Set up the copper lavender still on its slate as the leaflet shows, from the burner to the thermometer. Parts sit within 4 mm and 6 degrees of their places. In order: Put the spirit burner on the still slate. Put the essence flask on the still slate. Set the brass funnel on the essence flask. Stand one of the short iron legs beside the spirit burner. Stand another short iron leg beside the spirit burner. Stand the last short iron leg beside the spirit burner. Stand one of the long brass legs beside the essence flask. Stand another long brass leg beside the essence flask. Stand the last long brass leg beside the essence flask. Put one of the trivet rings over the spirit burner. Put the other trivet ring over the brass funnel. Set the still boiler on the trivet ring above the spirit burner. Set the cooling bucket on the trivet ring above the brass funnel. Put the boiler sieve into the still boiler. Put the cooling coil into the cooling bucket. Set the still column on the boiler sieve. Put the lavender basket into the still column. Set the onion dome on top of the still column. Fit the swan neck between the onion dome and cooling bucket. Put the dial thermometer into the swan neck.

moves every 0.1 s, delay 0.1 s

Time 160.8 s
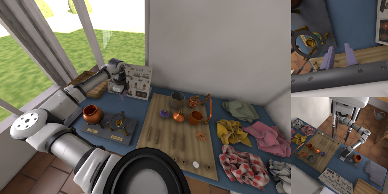C548 R466625365499600498528502596026e418573288

R554507520500500500500e524500540
R554507519e527502540
R554507520499500500500e530502539
R554508519e533502538
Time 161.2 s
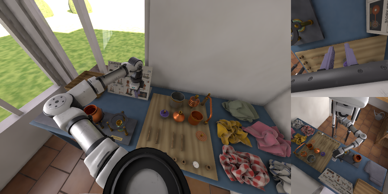C548 R488628374499600498527503596026e428573305

R554507520
R554506520
R554507519e539504532
R553508519e542501530
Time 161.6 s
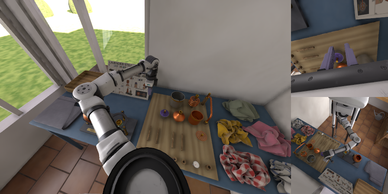C548 R511630382498600496527504596026e443574321

R553508520500500500500
R554509520
R554507520
R554508519e551503519
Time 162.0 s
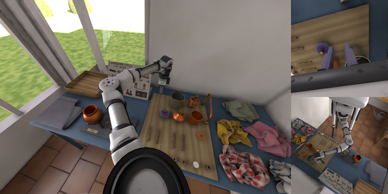C548 R533634390498600496527504596026e462576333

R554509519e555502517
R554509520e558505514
R552511520e560507510
R547512518e558507506
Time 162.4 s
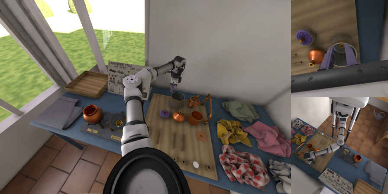C548 R555638398498600496527505596026e485578340

R541513515
R527514510
R514514506
R504509504
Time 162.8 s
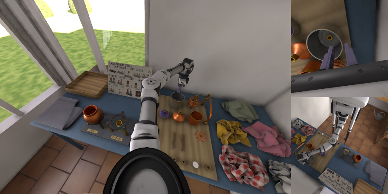C548 R569644403498600496527504596026e506582341

hold
hold
R499500500
R499501500
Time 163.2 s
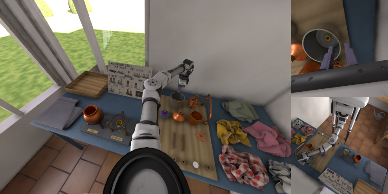C548 R570646404498600497528504596026e508583341

R499507500
R500514499
R500522499
R500526500e502511499
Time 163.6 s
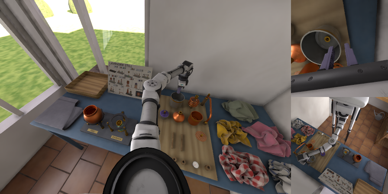C548 R570649403498600497527504596026e508585341

R500523500e503507500
R500516500e503507500
R499508500e501504500
R499503500
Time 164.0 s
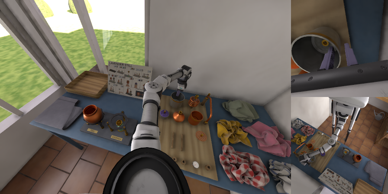C548 R570657403498600497528504596026e509588341

R499500501500500500500
R500500500500500500474
hold
hold
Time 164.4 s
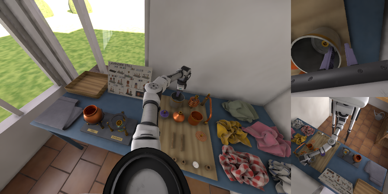C548 R570658403498600497528504596026e509589340

hold
hold
hold
hold
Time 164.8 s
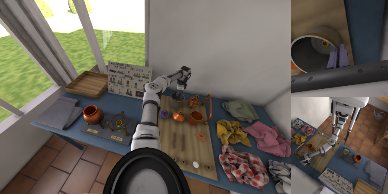C548 R570658403498600497527504596004e509589340

hold
R500491500
R498481499
R492469495
R484463489499500500500
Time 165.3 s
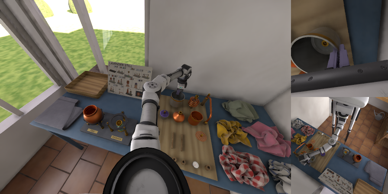C548 R569654403498600497527503596004e507587341

R474461483e458479501
R466465478e450480498
R459471474e444484493
R457474472e445486490
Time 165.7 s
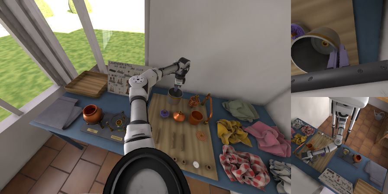C548 R558638396498600497527503596004e491579341

R455479470
R455481470
R454485469
R453486469e451492477
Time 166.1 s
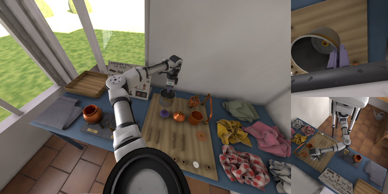C548 R540630384498600497527503596004e469575336

R453487469e453490474
R453488469
R453490469
R453490469
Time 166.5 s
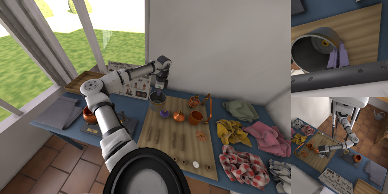C548 R521626371498600497527503596004e449572325

R453489469e461494463
R454489469
R453489469
R453490469
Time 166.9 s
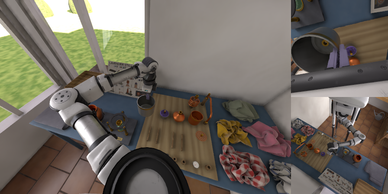C548 R502622359498600497527503596004e432571310

R453490469e470497452
R453490469e472497449
R453490469e475499447
R453491469e480491445
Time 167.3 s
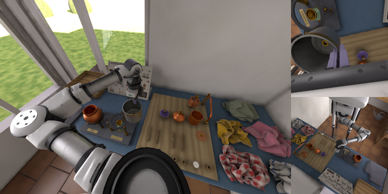C548 R482618346499600497527503596004e419571290

R453493469e484483441
R454493470e488488443
R458495472e491499448
R463498476e494505456
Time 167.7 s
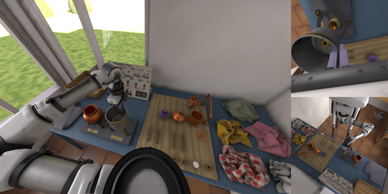C548 R464615334499600497528504596004e412567266

R475503483e497507471
R486507491e498505483
R494506496
hold
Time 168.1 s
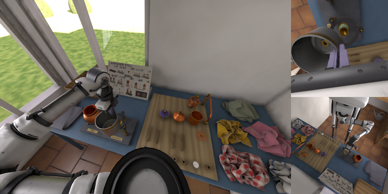C548 R454617328499600496528504596004e410570253

hold
hold
R503499509
R506500520
R509503531
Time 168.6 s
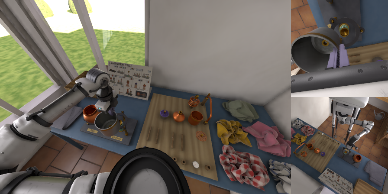C548 R454617329499600496527504596004e410570254

R511506537
R509511532e505501534
R506516522e504504523
R503515510500500501500e502504511
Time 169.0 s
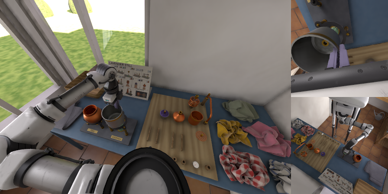C548 R458620342499600496528504596004e412571268

R502512503
R500509500
R500508499
hold
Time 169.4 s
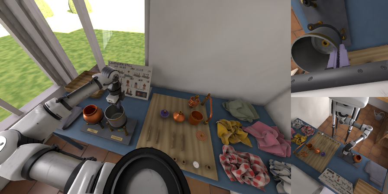C548 R459626345498600496528504596004e412572271

hold
hold
R499499500
R499500500
R499501500
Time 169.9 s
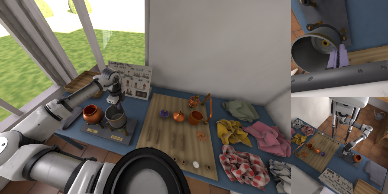C548 R459627345498600496528504596004e412573271

R500502499500500500514
R500502499
hold
R500501500
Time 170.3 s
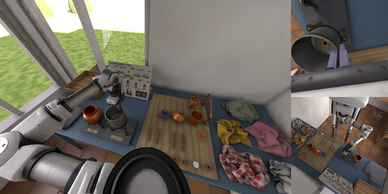C548 R459628345498600496528504596004e412574270

hold
hold
R500499500
R500492500
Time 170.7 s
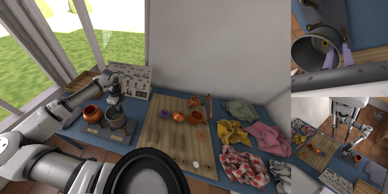C548 R459628345498600496528504596018e412574271

R501482500
R506470499e502483503
R513464498500500500514e503478505
R528471495e505481512
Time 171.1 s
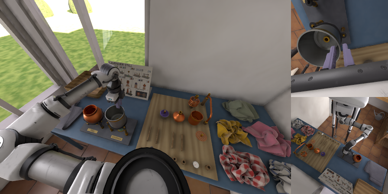C548 R460619344498600496528504596018e412571271

R543486492e507489520
R552501490e508496526
R553511490e510500530
R553516490e512501533
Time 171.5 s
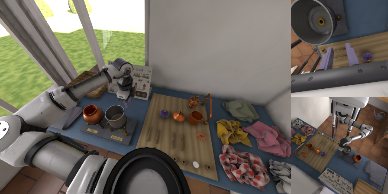C548 R478615341498600496528504596032e415565278

R553517490500500499500e514500534
R553517490e517499536
R553517490
R553516490
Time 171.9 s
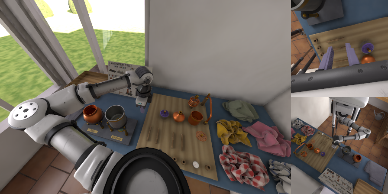C548 R499622337498600496527504596032e421565292

R553516490501500499500
R553516491e533502542
R553516490e538502542
R553516490e541503541
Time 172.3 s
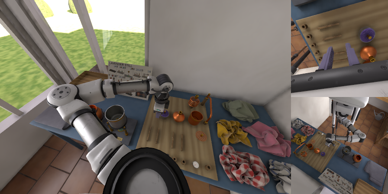C548 R521629333498600497527503596032e433566310

R552517490501500499500e544507538
R553516491e548508536
R553516490e551509533
R553516490e551507529
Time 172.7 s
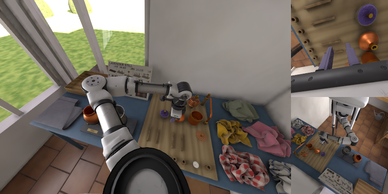C548 R543636329498600498527502596032e451568326

R552517490
R552518491501500499500
R552519491
R551520490e556511513
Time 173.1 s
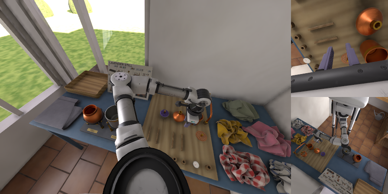C548 R564642325499600499527501596032e473572337

R551521490
R550523491
R548525491
R541527493
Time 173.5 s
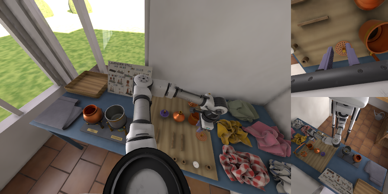C548 R585652321499600499527501596032e496578341

R532527494e535515497
R519524497e522512497
R508519499e511509498
R501511500
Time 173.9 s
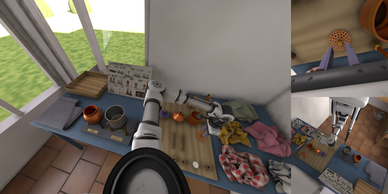C548 R596663319498600500527501596032e511585341

R500503500
hold
hold
R499509500
R499518500
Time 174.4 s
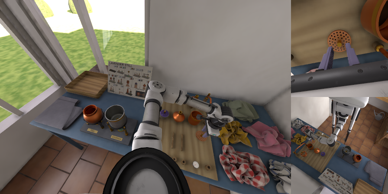C548 R596664319499600500527501596032e511586340

R500522500
R501518500
R500511500
hold
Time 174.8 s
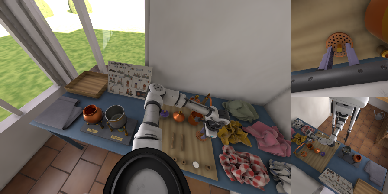C548 R596672319499600499527501596032e512591340

hold
R500499500500500500468
hold
hold
hold
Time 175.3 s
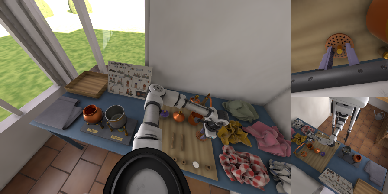C548 R596672319499600499527501596026e512591340

hold
hold
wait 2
R500491500
R500480500e498486502
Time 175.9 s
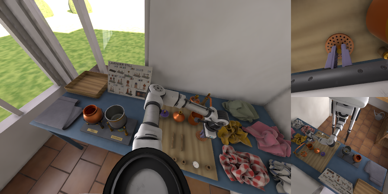C548 R596672319499600500527501596011e512591340

R500467500
R498457500
R492450501e487472503
R484447502
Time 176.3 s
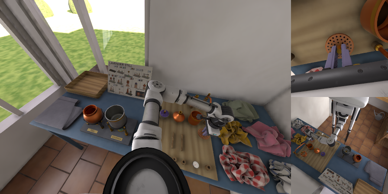C548 R596660319499600500527501596011e510585341

R474450502
R466454503
R459461504e456479498
R454467505e451481495
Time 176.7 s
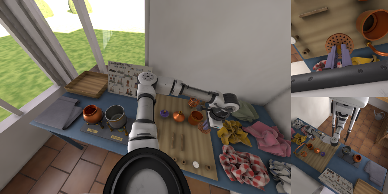C548 R586640320500600500527500596011e499574341

R449473505e447484491
R447478505e445488487
R445481505e443492483
R444484505e442493478
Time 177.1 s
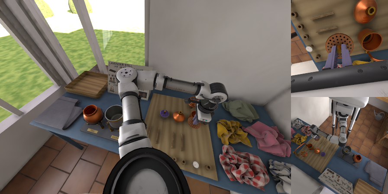C548 R566628322500600500527500596011e478567338

R443487506
R443490506
R443491506
R443492505e446502460
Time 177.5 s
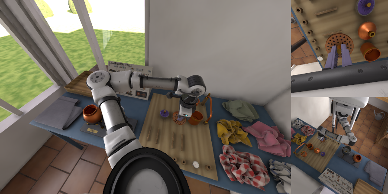C548 R543622324500600499527501596011e453565327

R442491505e449501455
R442491506e453504452
R443492506e457507450
R443492506
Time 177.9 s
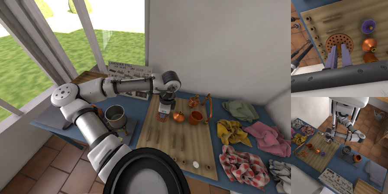C548 R520618326500600499527501596011e432568309

R443491505
R443491505e473496445
R443491506e478486444
R442491506e483493448
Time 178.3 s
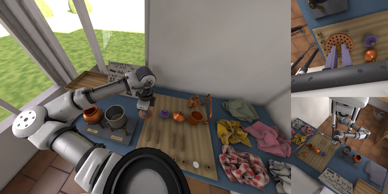C548 R497615328500600499528501596011e418570287

R443491506e487491450
R443492506e491487452
R443491506e494491459
R443491505e496501467
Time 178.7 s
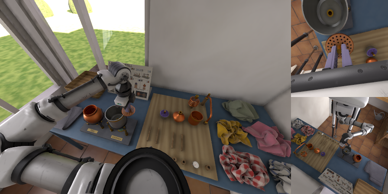C548 R473611331500600499527501596011e412565266

R443492506e499494471
R443494506e501486472
R442495505e501491478
R442497505e500500484
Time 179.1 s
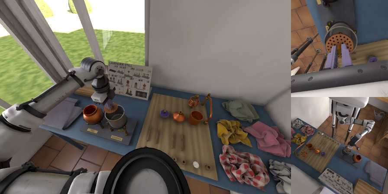C548 R450608333501600498527502596011e411563253

R442501506e499506489
R443505506e499507493
R445512505e499509496
R448519505e498513499
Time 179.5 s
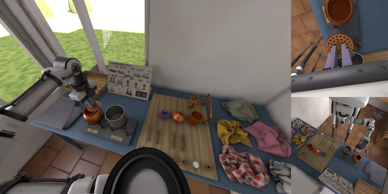C548 R426608335501600498527501596011e411564248

R460528504e498516499
R473533504
R486531502
R495522501
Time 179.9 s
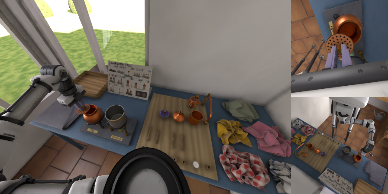C548 R409618336501600498527501596011e410570248

R499512500
hold
hold
hold
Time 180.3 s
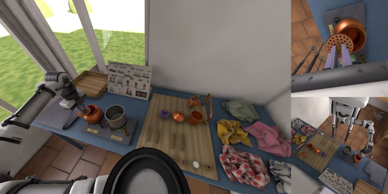C548 R407624337500600499527501596011e410573248

R503500508
R505502515
R506507521
R506511520e500503519
